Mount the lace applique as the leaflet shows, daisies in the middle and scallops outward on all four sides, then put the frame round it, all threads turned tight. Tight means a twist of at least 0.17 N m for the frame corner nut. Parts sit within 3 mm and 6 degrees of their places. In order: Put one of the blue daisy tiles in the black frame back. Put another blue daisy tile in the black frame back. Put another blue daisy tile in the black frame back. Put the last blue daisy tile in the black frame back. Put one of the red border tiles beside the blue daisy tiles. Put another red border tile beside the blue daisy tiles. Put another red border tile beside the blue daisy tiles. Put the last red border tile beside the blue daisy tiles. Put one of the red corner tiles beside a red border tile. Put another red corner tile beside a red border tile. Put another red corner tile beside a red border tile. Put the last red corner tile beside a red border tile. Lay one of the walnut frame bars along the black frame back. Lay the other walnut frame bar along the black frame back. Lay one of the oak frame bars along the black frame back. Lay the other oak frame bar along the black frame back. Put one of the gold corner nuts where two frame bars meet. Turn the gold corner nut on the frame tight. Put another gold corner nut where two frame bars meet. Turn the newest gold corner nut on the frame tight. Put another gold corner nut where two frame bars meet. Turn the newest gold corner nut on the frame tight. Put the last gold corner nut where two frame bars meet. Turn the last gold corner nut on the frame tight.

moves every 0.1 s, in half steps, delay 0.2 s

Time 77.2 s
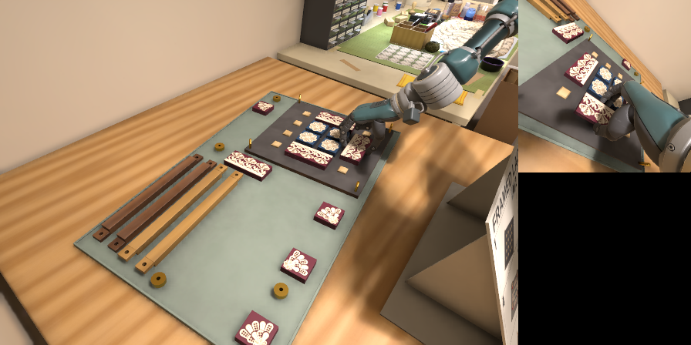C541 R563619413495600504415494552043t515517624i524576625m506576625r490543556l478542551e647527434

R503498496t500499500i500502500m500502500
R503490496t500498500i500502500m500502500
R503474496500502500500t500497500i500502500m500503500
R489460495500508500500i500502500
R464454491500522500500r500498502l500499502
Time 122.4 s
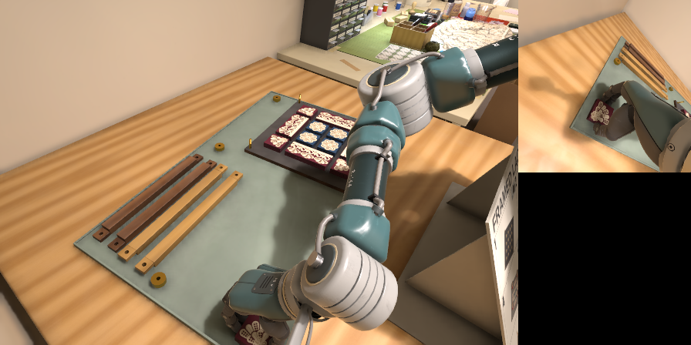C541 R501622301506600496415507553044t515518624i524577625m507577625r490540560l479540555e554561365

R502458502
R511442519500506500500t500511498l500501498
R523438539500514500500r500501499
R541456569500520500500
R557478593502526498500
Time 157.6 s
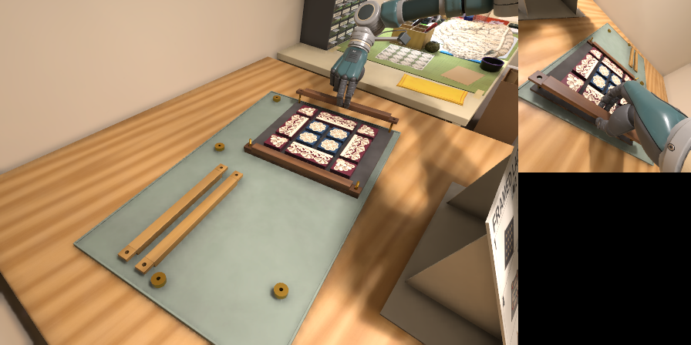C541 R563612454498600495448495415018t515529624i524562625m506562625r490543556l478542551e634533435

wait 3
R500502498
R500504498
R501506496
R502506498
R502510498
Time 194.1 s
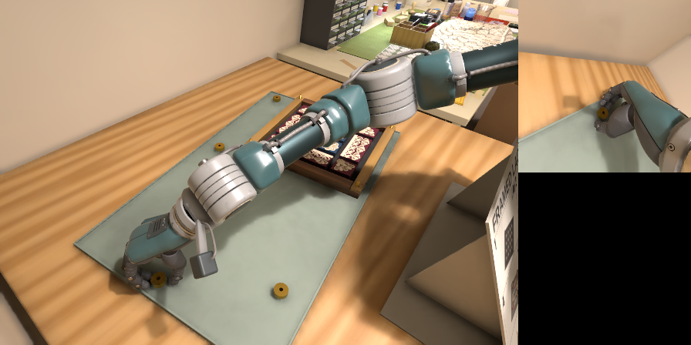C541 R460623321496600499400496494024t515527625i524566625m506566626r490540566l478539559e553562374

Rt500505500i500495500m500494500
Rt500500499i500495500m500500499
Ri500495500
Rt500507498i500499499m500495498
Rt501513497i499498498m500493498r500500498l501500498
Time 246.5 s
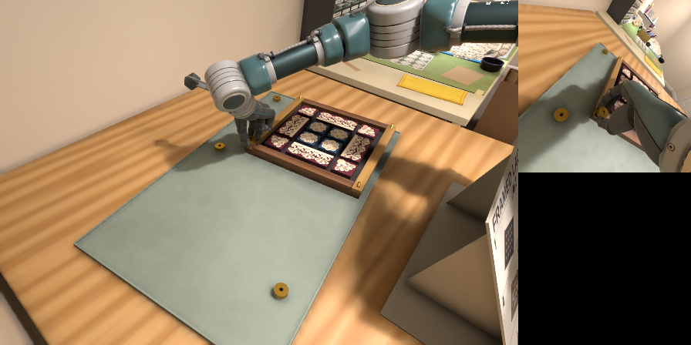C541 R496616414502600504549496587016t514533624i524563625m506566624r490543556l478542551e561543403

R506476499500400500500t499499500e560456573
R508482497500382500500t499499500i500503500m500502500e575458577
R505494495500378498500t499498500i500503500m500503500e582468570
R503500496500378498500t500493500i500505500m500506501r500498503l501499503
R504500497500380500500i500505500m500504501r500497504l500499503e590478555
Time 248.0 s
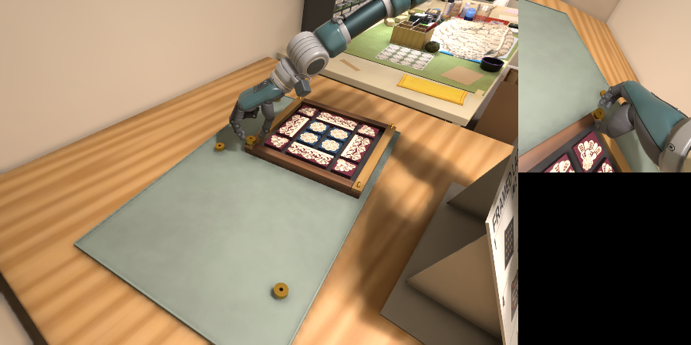C541 R498613414496600500401496490032t514524624i524570625m506571625r490540565l478539559e593523430

R506500497500452500500e521580505
R506500497500450500500e514580498
R504500497500450500500e499566490
R499498496500442500500e481562480
R499498496500422500500
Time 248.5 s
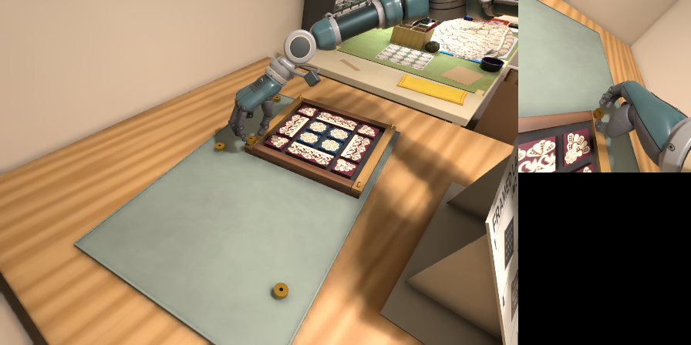C541 R498613414497600499410496456032t514524624i524570625m506571625r490540566l479539559e597535431

R501498496500410500500
R501496494498436502500
R501496496500474500500
R504496499502494500500
hold
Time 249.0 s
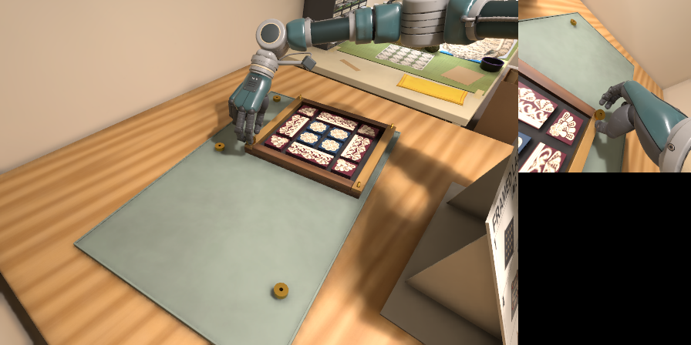C541 R498613414498600495454495411032t514524624i524570625m506571625r490540566l479539559e584546423

hold
hold
hold
hold
R500500498
hold
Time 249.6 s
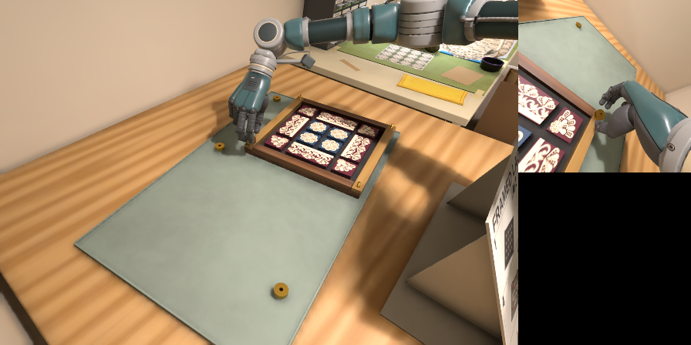C541 R498613414498600496456496410032t514524624i524570625m506571625r490540566l479539559e584546422

hold
hold
R500510500t501502500i500498500m500498500
R498522500t501505500i500495500m500495500
R500518498m500495500
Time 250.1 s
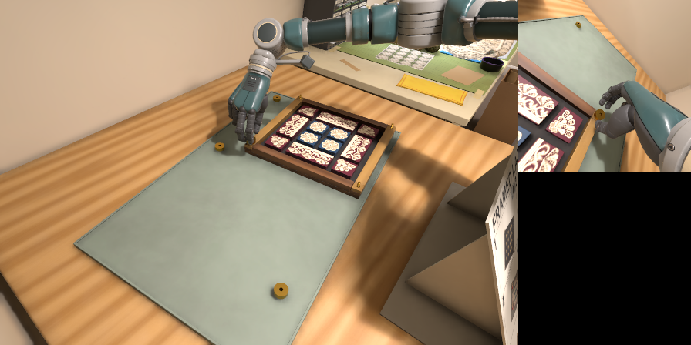C541 R498613414498600496456496410032t514524624i524570625m506571625r490540566l479539559e583547422

R499506496t500505500i500495500m500495500
Rt500504500i500495500m500495500
Rt500504500i500495500m500495500
R504498497500506500500t500502499i499499499m500499499
R504498497500514500500t500507498i499497499m500497498r500500499l500500499
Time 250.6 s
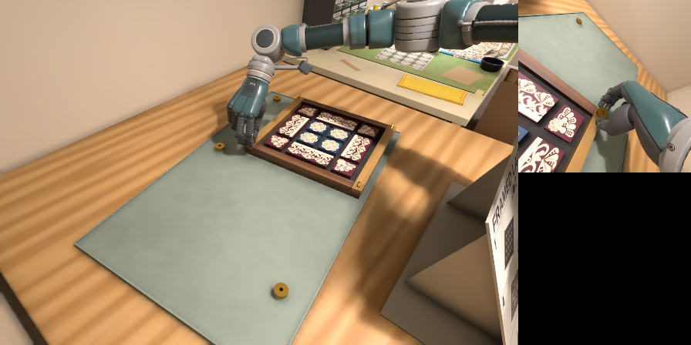C541 R497616414498600496456496410019t515530625i524564626m506564626r490540566l479539559e582548420

R504498499500530500500t501513496i499495498m500495497r500500497l500500497
R502498498500546500500t502513496i499493498m500493497l501500497
R502498498502562500500t502513496i498492498r500500497
R502498498502576500500r500500497l501501498e553474531
R500496498502576502500l500500498e536448528
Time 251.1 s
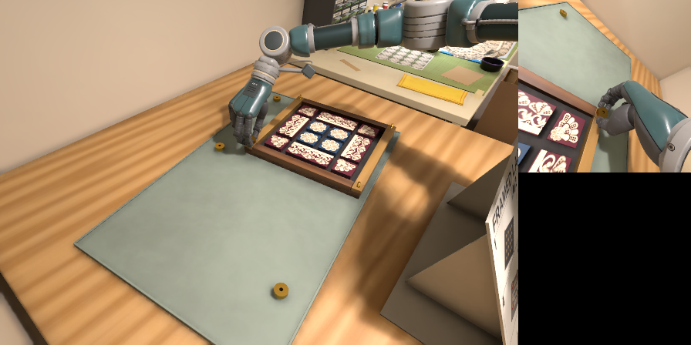C541 R497617414498600497438496421016t514532624i524563625m506563625r490540563l479539557e589548425

R500496498500562502500r500500497l500500498e515438518
R500498500500550502500l500500498
R500498500500546500500r500501497l500501498
R500496498500544500500e490460499
R500498498500544500500
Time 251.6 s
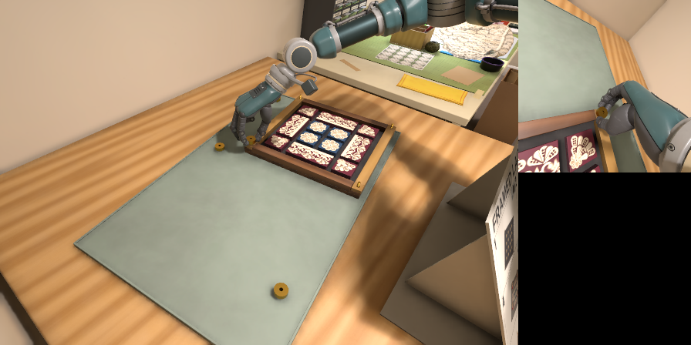C541 R497617414496600499405496470016t515532624i524563626m506563625r490540560l479540554e596536431

R502498498500548500500r500501498l500501498
R502498498500552500500
R500498498500556500500
R500498498502558500500m499494498r500502499
R500498498502576500500
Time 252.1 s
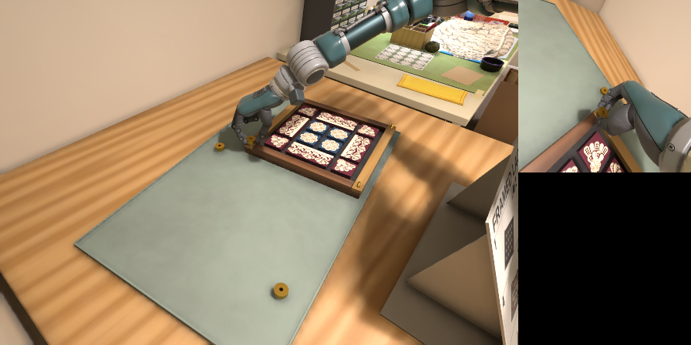C541 R498617414496600501402496517016t515531624i524563626m506563625r490541556l478541551e595534430

R500498498500598500500e446522473
R498498498500612502500t501512497i499493498m500496499
R498498498502616500500t501513496
R498498498502616500500t502515496e411526435
R498498498502614500500
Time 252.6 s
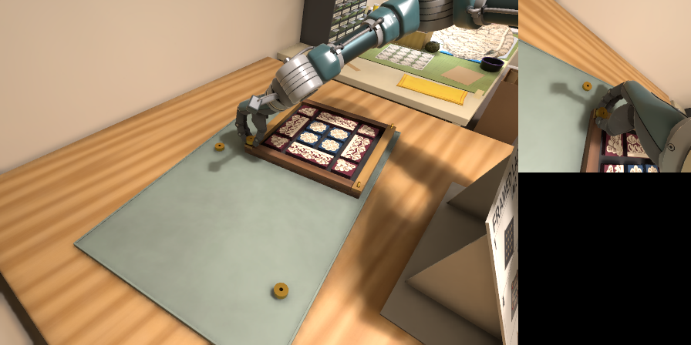C541 R497616414497600503446496584016t514530624i524562625m505562625r490543556l478541551e581541422

R498498498500614500500t503514496
R500498498500612498500
R501498496500576498500
R501498496500532500500t505515496m500495498
hold
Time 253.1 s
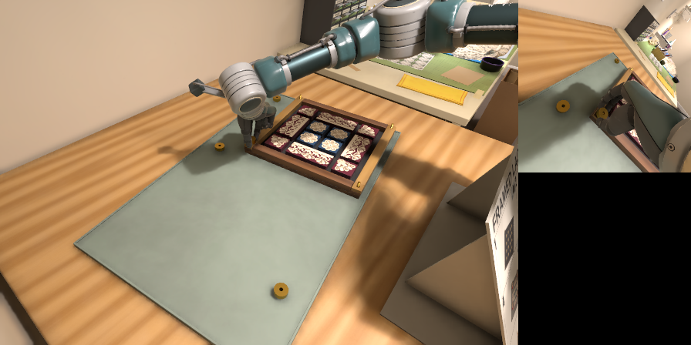C541 R496616414502600504543495590016t513531624i524562625m506563625r490543556l478541551e563548404

hold
R500494498500490500500t503511497i499494498m500495498e501490504
R500490498500474500500t501505499i499497499m500498499e511484519
R502482500500440500500t499500500i499500500m500501500e537476550
R502474500500406500500t499499500i500501500e564466574
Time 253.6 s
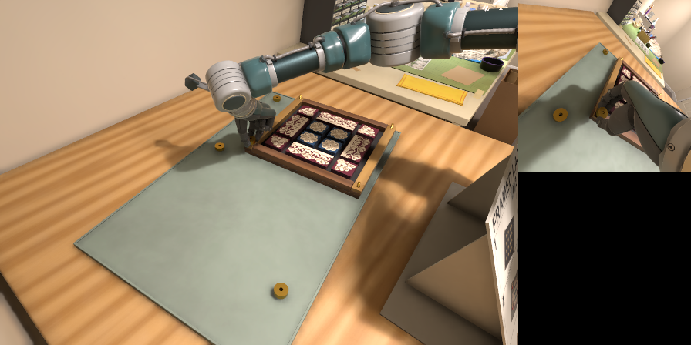C541 R497616414502600504545495589016t515531624i524563625m505563625r490543556l478541551e564546405

R506480499500386500500t499498500i500502500m500501500e579464580
R506494499500382500500t500496500i501504500m500503500r500499501l500499501e586470573
R504500497500380500500t500493500i500507500m500506500r500499502
R504500497500380500500i500505500m501505500r500498506l500499504e590478555
R504500499500390500500r500499504
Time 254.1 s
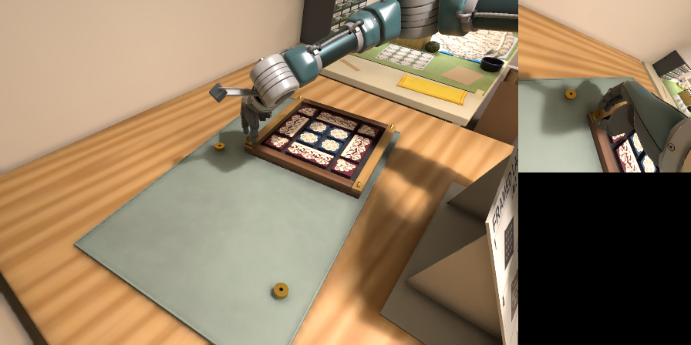C541 R497613414498600504456495590023t514528624i524566625m505566625r490542556l478541551e584538424

R504500499498402500500r500497504l501499506e556470529
R502500500498414500500r500498503
R500496500498434500500r500499503l501499504
R500498500498450500500l500500502e500478502
R500498500500456502500r500500502l500500501
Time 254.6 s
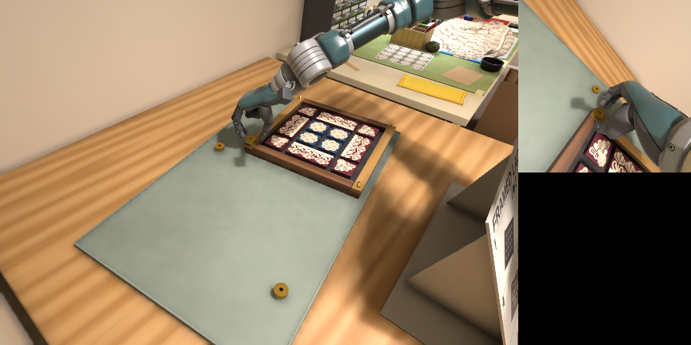C541 R498613414497600502402496520032t514523624i524570625m506570625r491539563l479539558e597531431

R500498500500456502500r500501501
R500498500500458500500r500501501
R500498500500454500500e506536499
R502500498500450500500e508564497
R504500497500448500500e505564493
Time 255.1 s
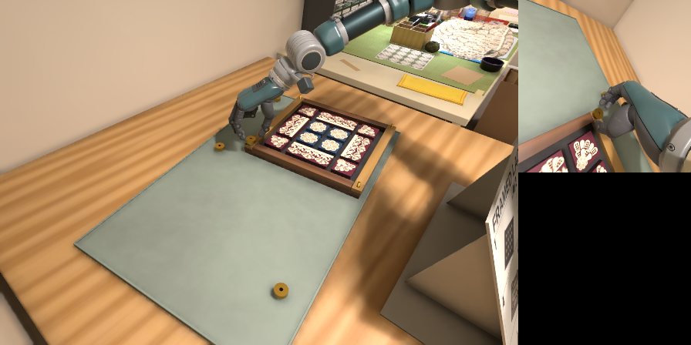C541 R497613414496600500402496479032t514523624i524570625m506570625r491540565l479539559e596531431

R503500496500448500500e492560487
R501498496500444500500e477560479
R502498498500424500500e451560462
R502500498500408500500
R501500494498432502500
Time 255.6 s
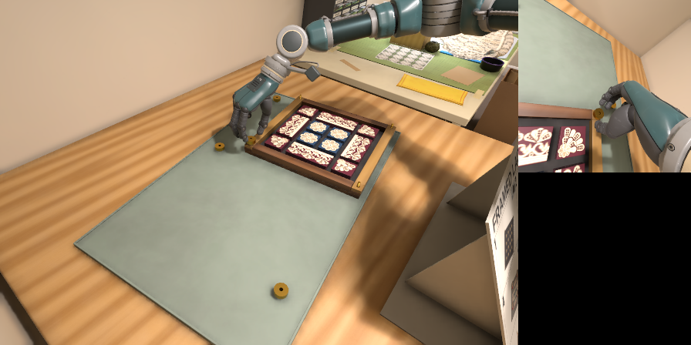C541 R498613414497600498420496440032t514523624i524570625m506570625r491540565l479539559e595544429

R499496494500470502500
hold
hold
hold
hold
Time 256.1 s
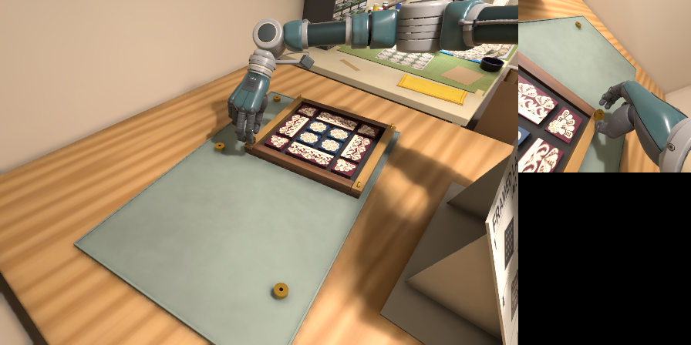C541 R498613414498600496456495410032t514523624i524570625m506570625r491540565l479539559e584549421

hold
Re492486501
Re490472503
R502496500e488468504
Re486474500
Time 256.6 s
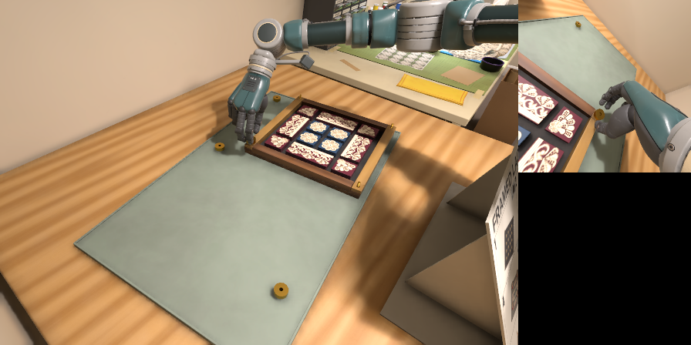C541 R498613414498600496456496410032t514523624i524570625m506570625r491540565l479539559e583546422

Re490476499
Re488476498
R500498498e483476494
Re487478494
hold
